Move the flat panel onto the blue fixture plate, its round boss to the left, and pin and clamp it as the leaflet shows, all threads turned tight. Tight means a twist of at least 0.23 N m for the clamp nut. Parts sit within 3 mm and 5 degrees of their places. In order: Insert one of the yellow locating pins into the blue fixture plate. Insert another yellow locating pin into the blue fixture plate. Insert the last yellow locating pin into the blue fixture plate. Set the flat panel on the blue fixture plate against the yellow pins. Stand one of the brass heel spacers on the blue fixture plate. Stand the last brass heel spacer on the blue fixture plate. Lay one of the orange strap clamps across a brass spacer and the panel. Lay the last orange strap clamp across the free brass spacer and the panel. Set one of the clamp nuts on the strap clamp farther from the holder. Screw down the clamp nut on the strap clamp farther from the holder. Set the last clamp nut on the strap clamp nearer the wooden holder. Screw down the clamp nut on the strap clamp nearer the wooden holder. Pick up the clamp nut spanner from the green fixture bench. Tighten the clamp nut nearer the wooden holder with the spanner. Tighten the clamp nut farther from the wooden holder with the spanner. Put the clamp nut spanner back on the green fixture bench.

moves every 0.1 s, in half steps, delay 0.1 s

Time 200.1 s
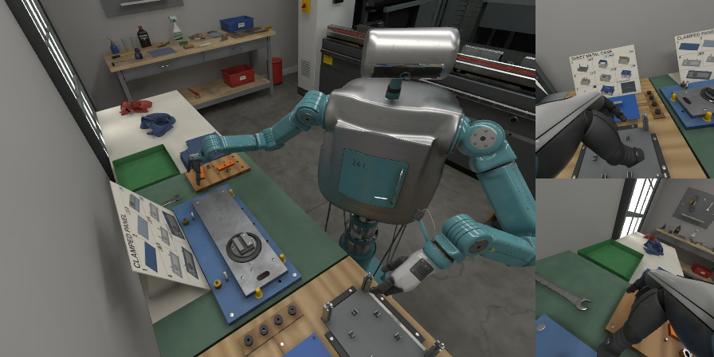C541 R410687487470593480446500584069t515490623i515604624m507543574e501662509 L565664341462587533566500575037t515489624i515418626m506456574e664655354

R503522588501526498500e514500511
R502522571501518498500
R503522553503512499500
R501520533
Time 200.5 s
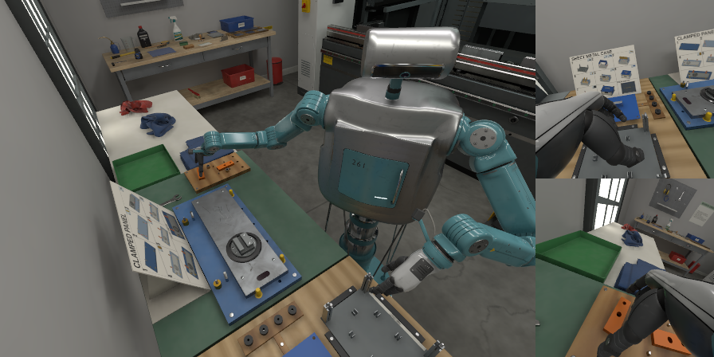C541 R411692506468594487464500593069t515490623i515604624m507543574e504662512 L564664341462587533566500575037t515489624i515418626m506456574e664655354

R500514519500504500500
hold
hold
hold
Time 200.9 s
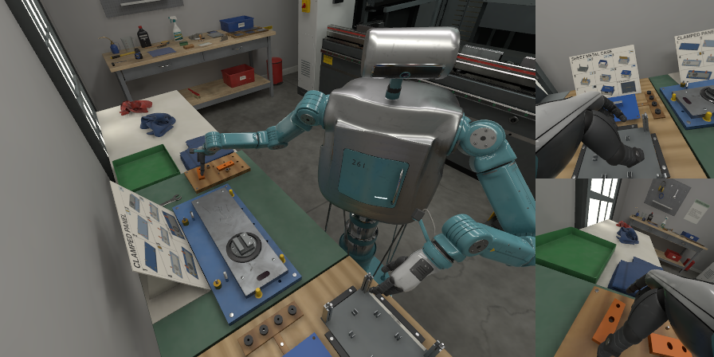C541 R411695511468594489467500595069t515490623i515604624m507543574e505662512 L565664341463587533566500575037t515489624i515418626m506456574e664655354

hold
hold
R497510498
R492520498
R492532498
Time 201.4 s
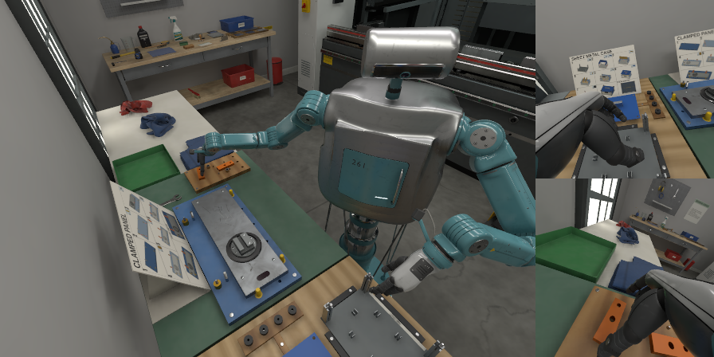C541 R411696511468594489467500595069t515490623i515604624m507543574e505662512 L565664341462587533566500575037t515489624i515418626m506456574e664655354

R495536497t500507501i500498501
R498532499t500509501i500496501
R500522500i500495501
Rt500506500i500497500
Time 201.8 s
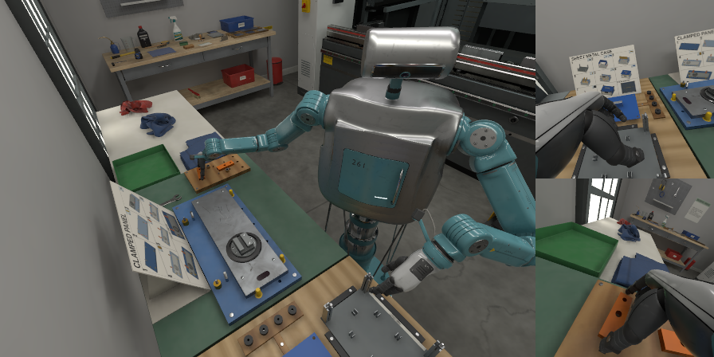C541 R410703511468594489467500595060t516496624i515599626m507543574e505664510 L565664341463587533566500575037t515489624i515418626m506456574e664655354

Rt500502500i500503499
Rt500512501i500494501m500500499
Rt500523501i500483502m500500497
Rt501530500i501475502
R500502500500500500500m500500497
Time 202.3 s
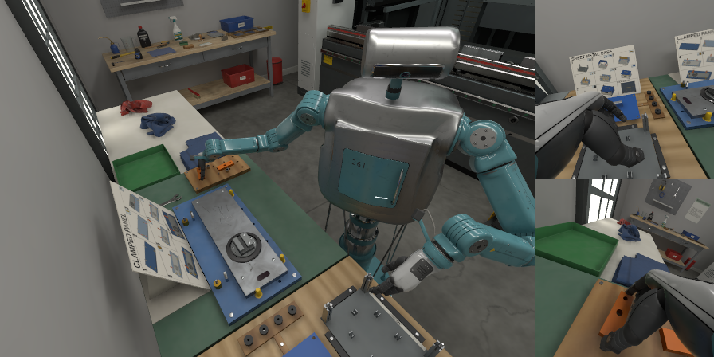C541 R410703511468594489467500595057t516498624i515596626m507543573e505664510 L565664341462587533566500575037t515489624i515418626m506456574e664655354

Rm500500497
Rt501530500i500479502m500500497
Rm500500497
R501498498
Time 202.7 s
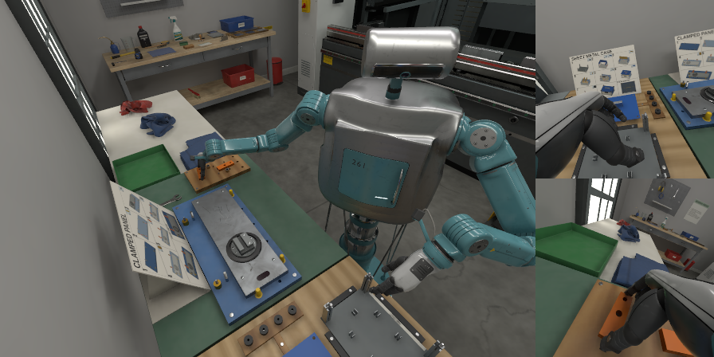C541 R410703511467594490467499595057t516497624i516594627m507543569e505664510 L565664341462587533566500575037t515489624i515418626m506456574e664655354

R501488498m500500497
R500472496498498499500e497490512
R502458492500496500500m500500497
R510458476500492500500t501522498i501486499m500501498
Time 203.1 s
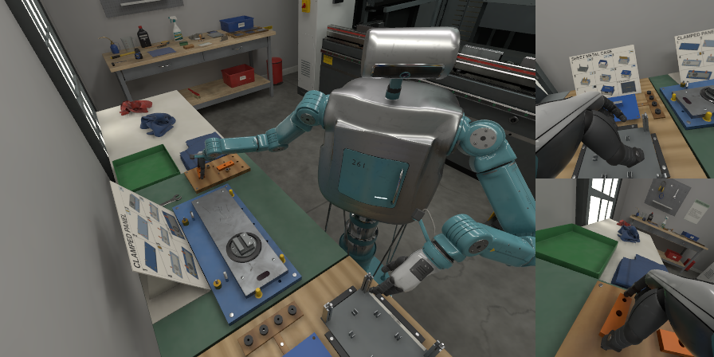C541 R410700510467594489467499594041t515507625i516583629m507544565e505663511 L565664341462587533566500575037t515489624i515418626m506456574e664655354

R519458441497482501500t502539488i504465485
R530464411498474499500t499498500i500488497m499500510
R531476413500472500500t499494502i500491498
R515490451t499492503i499501502
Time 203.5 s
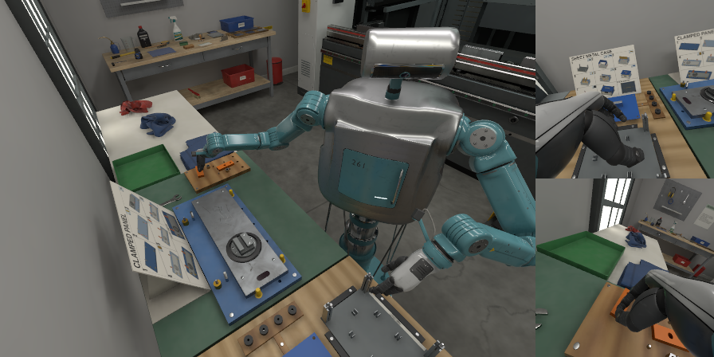C541 R415691496469594484454500589000t516537622i517554624m506543569e507664511 L565664341463587533566500575037t515489624i515418626m506456574e664655354

Rt499500501i500496500m500500503
Rt500505500
R500500500t500505500i500502500
R500498504t500498500i498515501
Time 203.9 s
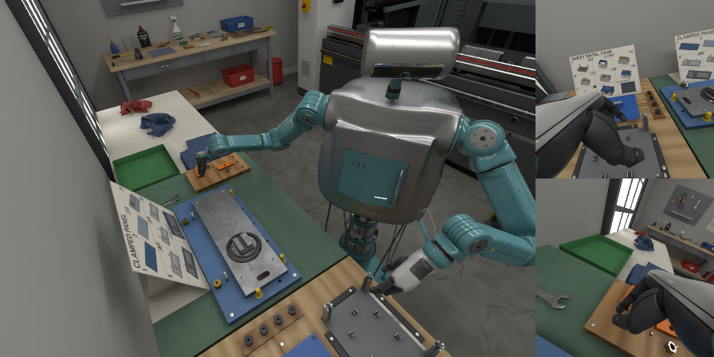C541 R416690493470594483450499587000t515533624i517550625m506543574e507664511 L564664341463587533566500575037t515489624i515418626m506456574e664655354

R497498512500502500500t500491500i498520501
R494498518t500485500i499520499
R493498519500504500500t500483500i500518499
R494498522500504500500t500482500i500517499
